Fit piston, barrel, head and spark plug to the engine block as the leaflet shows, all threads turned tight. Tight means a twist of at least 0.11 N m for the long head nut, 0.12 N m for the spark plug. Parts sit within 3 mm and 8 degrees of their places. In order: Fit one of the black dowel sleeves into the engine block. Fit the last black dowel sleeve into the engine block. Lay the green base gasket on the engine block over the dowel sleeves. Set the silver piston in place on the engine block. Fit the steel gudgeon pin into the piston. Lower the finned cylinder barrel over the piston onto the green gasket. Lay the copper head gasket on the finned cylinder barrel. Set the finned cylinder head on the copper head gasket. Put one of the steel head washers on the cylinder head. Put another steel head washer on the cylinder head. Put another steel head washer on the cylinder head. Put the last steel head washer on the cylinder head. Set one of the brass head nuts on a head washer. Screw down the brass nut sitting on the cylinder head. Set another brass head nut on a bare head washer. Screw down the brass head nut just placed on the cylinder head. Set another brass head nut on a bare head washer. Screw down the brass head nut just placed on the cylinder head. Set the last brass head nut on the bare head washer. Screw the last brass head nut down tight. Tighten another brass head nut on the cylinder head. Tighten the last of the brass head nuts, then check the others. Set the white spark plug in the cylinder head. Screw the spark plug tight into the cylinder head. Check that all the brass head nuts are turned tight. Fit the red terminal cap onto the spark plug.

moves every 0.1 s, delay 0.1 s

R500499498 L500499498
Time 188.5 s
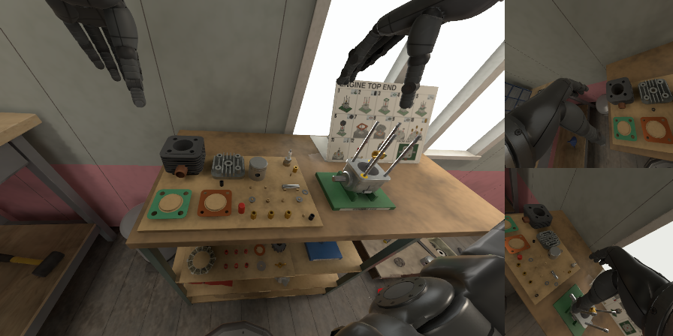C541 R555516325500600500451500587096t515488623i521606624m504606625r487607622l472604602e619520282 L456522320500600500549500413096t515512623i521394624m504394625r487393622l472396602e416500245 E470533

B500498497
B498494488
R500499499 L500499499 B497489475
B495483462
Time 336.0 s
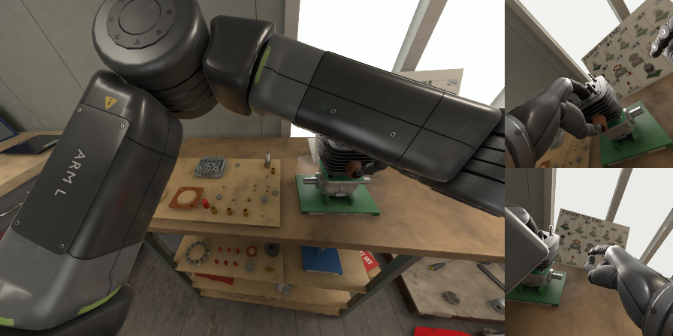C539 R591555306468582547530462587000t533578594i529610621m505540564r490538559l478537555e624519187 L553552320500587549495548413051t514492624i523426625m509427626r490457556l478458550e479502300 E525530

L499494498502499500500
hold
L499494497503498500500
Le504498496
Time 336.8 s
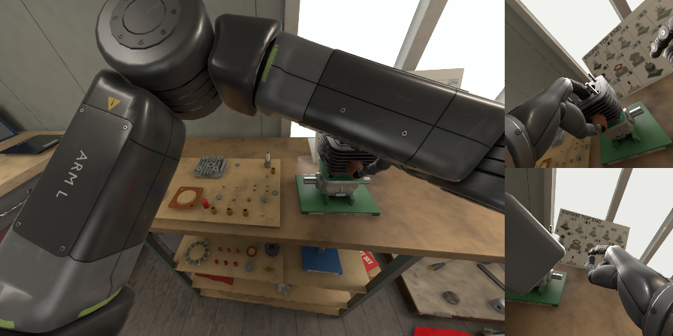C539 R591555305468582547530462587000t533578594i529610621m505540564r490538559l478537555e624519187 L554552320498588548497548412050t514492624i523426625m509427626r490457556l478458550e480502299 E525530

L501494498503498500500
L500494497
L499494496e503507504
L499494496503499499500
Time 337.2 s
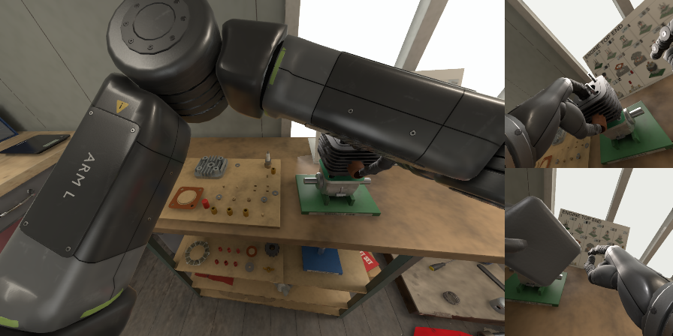C539 R591555305468582547530462587000t533578594i529610621m505540564r490538559l478537555e624519187 L554552320497588548499548412051t514492624i523426625m509426626r490457556l478458550e482503299 E525530

hold
L501494496503498500500e506508503
Le506510504
hold
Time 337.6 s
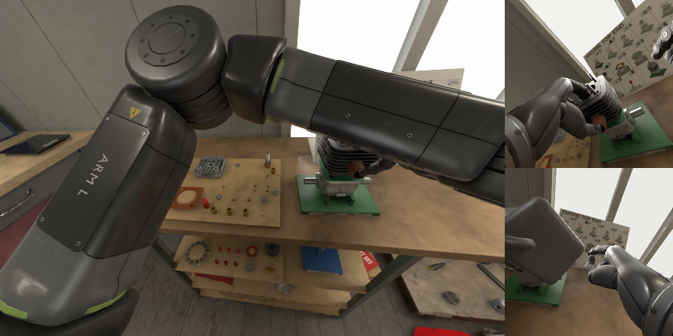C539 R591555305468582547530462587000t533578594i529610621m505540564r490538559l478537555e624519186 L554552320496588548501548412050t513492624i523426625m509426626r490457556l478458550e483508302 E525530

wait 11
Lt509452487m497522491
hold
hold
L500495497503501499500e500496497
L499495497503502498500e497493497
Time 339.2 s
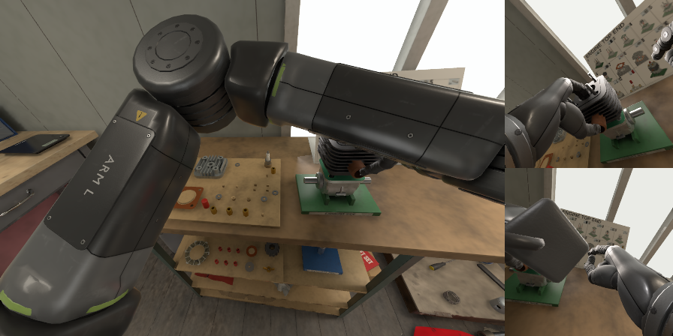C539 R591555305468582547530462587000t533578594i529610621m505540564r490538559l478537555e624519186 L554552320496588548501548412051t513492624i523426625m508426626r490457556l478458550e483508302 E525530

L498495497e496490495
L497494497503502499500e496490495
L497495498503503500500e495493497
L497495498503503500500e496496499
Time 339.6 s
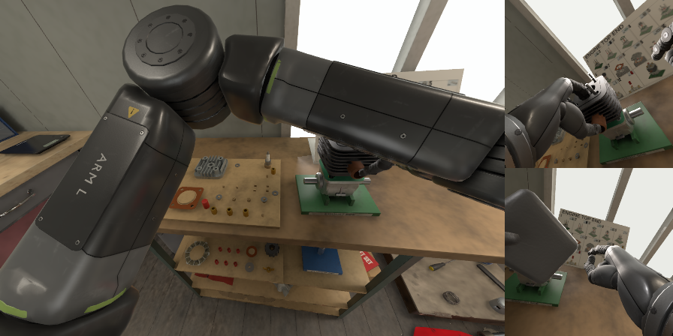C539 R591555305468582547530462587000t533578594i529610621m505540564r490538559l478537555e624520187 L554552320498588548499548412051t514492624i523426625m508426626r490457556l478458550e481506301 E525530

L497495498503502500500e496497500
L496494499e496497500
L496495499503501499500e497498500
L496495499503502499500e497498500
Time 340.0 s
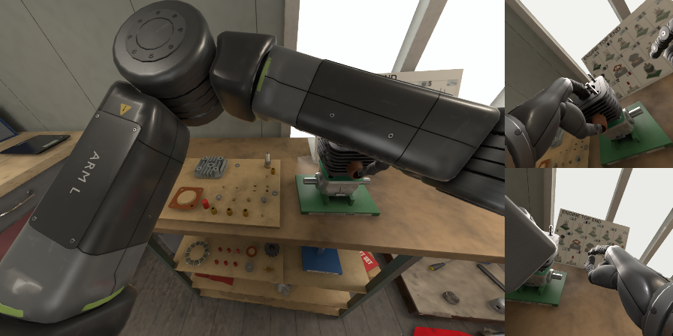C539 R591555306468582547530462587000t533578594i529610621m505540564r490538559l478537555e624519187 L553552320500588548496548412051t516492624i523426625m508427626r490457556l478458550e480505302 E525530

Le497498500
L496495500503501500500e497498500
L496495499503501500500e497498500
L496495500503501500500e497498500
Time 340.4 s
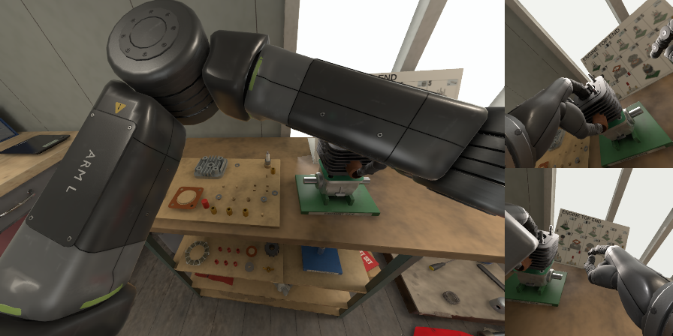C539 R591555305468582547530462587000t533578594i529610621m505540564r490538559l478537555e624519187 L553552320501588548494548413051t517492625i523426625m508427626r490457556l478458550e477505303 E525530

L497495500502501500500t503451486e498498500
L497495500502501500500e498498500
L497495499e499498499
L497493498504500499500e500498498
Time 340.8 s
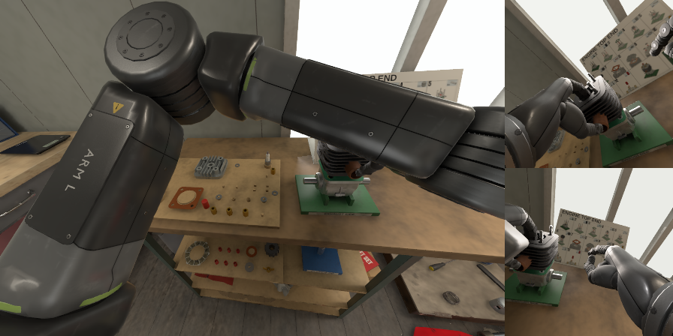C539 R591555306468582547530462587000t533578594i529610621m505540564r490538559l478537555e624519187 L552553321502588547492547412051t517493624i522426625m508427626r490457556l478458550e477505303 E525530

L498492498e501497497
Le502497497
Le502497497
Le501498498
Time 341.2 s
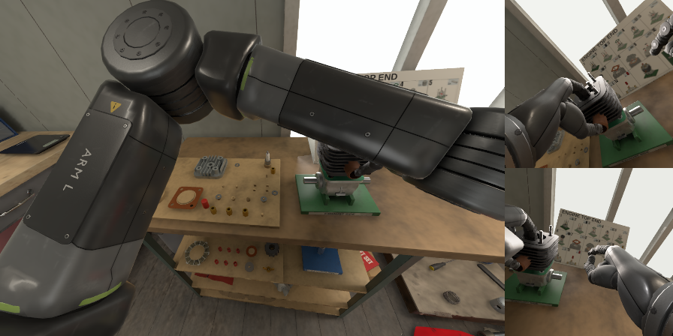C539 R591555305468582547530462587000t533578594i529610621m505540564r490538559l478537555e624519187 L552552321502588548492548413051t516492624i522426625m508427626r490457556l478458550e476505303 E525530

Le501498498
Le501498498
Le501498498
L499494498t502458490i499515496m498516492r500499500e502497497
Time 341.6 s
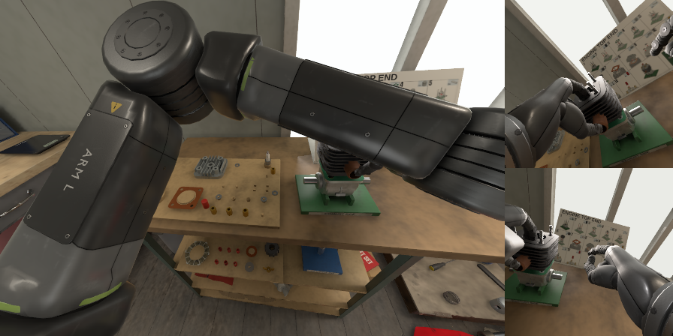C539 R591555305468582547530462587000t533578594i529610621m505540564r490538559l478537555e624519187 L552552321502588548492548413051t516492624i522426625m508427626r490457556l478458550e476505303 E525530

L499495497504499501500t501466494i500511497m498513494e506497495
L500496497505499502500t500471496i500509498m498511495e509498494
L500496497506499501500t500474497i500507499m498509496e507498495
L499495497506500500500t501476498i500506499m498508497e505498496
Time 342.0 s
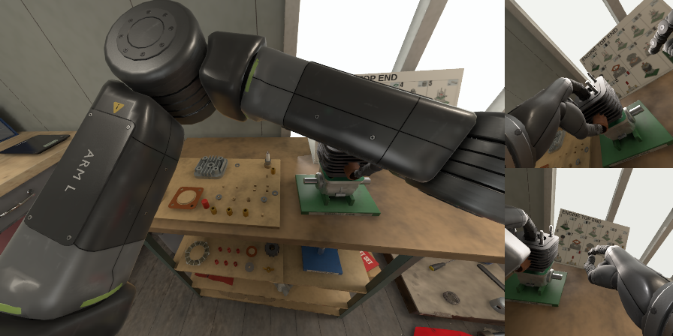C539 R591555305468582547530462587000t533578594i529610621m505540564r490538559l478537555e624519187 L553553321500587550492549413051t515493624i522426625m507427626r490457556l478458550e478504302 E525530

L498501498505500500500t501482497i500507499m499509498e504500498
L499509501501500501500i500506499m500506500e504502499
L499508502500500500500t499506502i501498501m500497502r500503510l501502509e504502499
R499499500 L499495499500500500500t499509503i501495502m500496503e500500500
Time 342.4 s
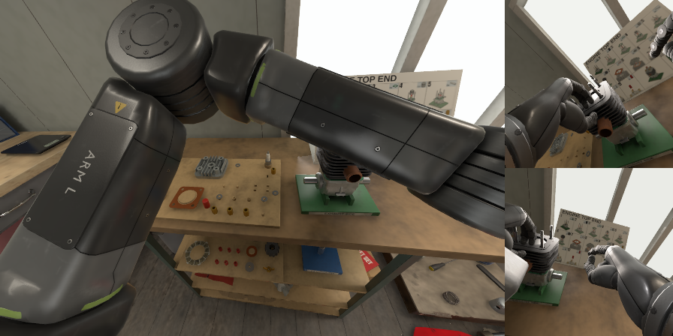C539 R591555306468582547530462587000t533578594i529610621m505540564r490538559l478537555e624519188 L553551321501584554492554416016t516468622i522435624m506439623r490457556l478459551e479504302 E525530

Lt499503501i501498501m500497502e501502501
Lt500494499i500503500m500501501r499500500l501500500
Lt500491498i500505499m500504499r500500497l501500497
Lt501492499i500504499m500504499
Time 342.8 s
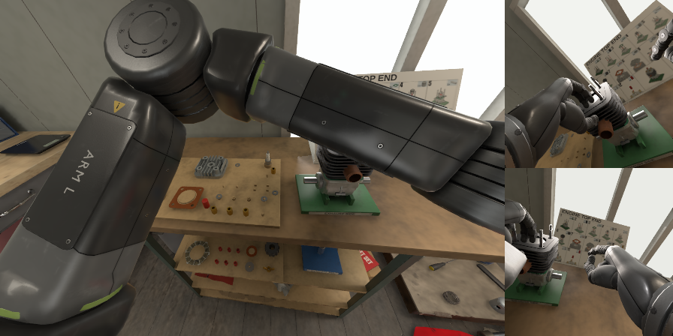C539 R591555306468582547530462588000t533578594i529610621m505540564r490538559l478537555e624519187 L553551321501584555492555417023t515472624i523432625m506436625r490460565l479461559e479504302 E525530

L498502500t500497500i500502500r500500497l500500498
Lt500498500i500501500l500499498
Lt500498500i500501500m500501500r500499498
Li500502500
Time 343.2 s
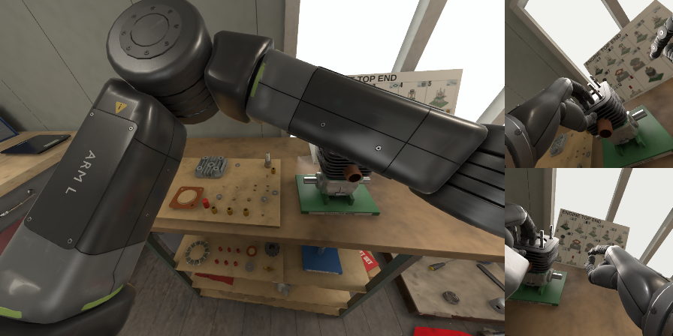C539 R591555306468582547530462587000t533578594i529610621m505540564r490538559l478537555e624520188 L553551321501584555492555417014t515468623i523436625m506440624r490460561l479460555e479505302 E525530

Lt500498500i500501500
Lt500500499i500499500r500501501l500500501
Lt500501500m500499500
Lt500502500i500498500m500498500
Lt500502500i500497500m500496500
Lt500503500i500496500m500495501
Lt500510501i500491501m500486502r500500502l500501501
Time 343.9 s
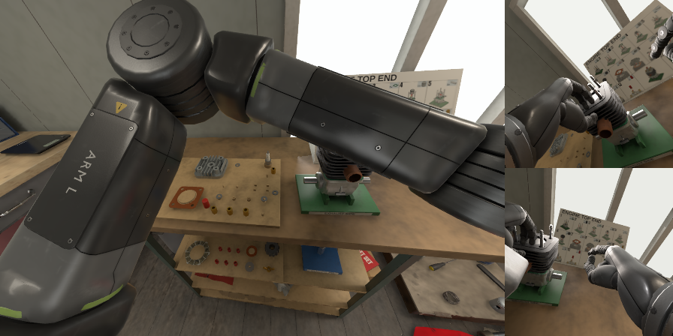C539 R591555306468582547530462587000t533578594i529610621m505540564r490538559l478537555e624519188 L553551321501584555492555417018t515470623i523434625m506440623r490460561l478460556e479505302 E525530

Lt500515501i500486501m500476503l500501503
Lt500518500i500483500m500469502r500500502l501501503
Lt500519500i500482500m500477500r500500502l500500502
Li500489500m500490500r500500502l500500501
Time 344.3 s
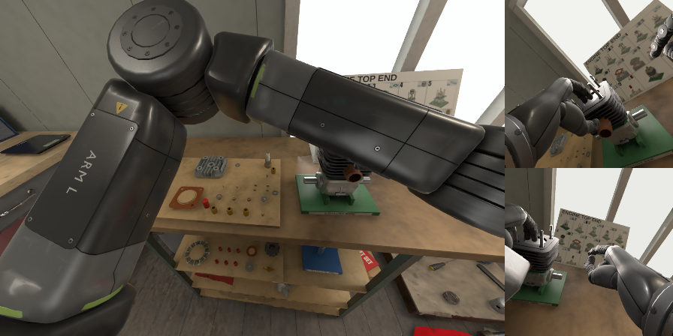C539 R591555306468582547530462587000t533578594i529610621m505540564r490538559l478537555e624519188 L553552321501584555492554416051t515484624i523419626m506417625r490460563l478461558e479505302 E525530

Lm500499501r500500502l500500501
Lt500505500
hold
L499499499
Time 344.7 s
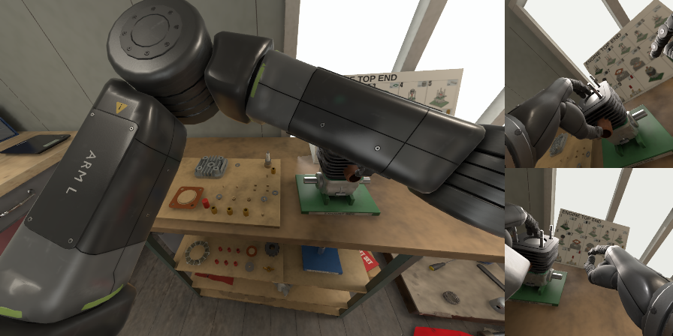C539 R591555306468582547530462587000t533578594i529610621m505540564r490538559l478537555e624519187 L553552321501584555492554416075t515499624i524409626m506408626r490460566l478461559e479505302 E525530

hold
Lt500499500
hold
L498497499
L498492498
L498487497
L498484497e498491494
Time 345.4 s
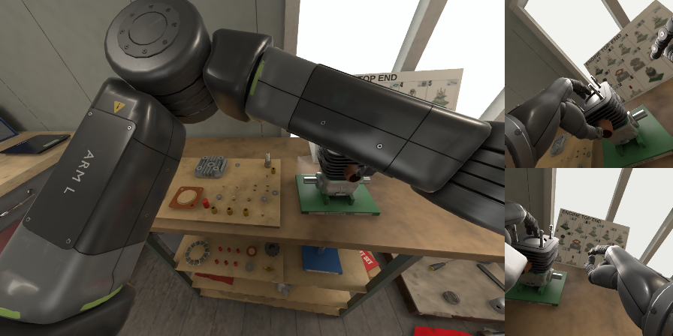C539 R591555306468582547530462587000t533578594i529610621m505540564r490538559l478537555e624519187 L553550321501584555492554416074t515498624i524409626m506408626r490460566l478461559e479504302 E525530

L498480497e496486490
L498473497e494478483
L499468497e493479483
L499463497
